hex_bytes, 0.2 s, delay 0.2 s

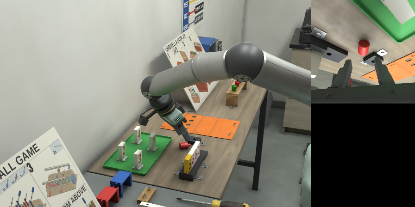R 95 673 1353, 47 85 24, -45 0 89, 42. Base. Camera 732, 0 38 92, 100 0 0

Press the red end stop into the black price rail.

7FD7FF7FD83A7DA85C9D5800800800
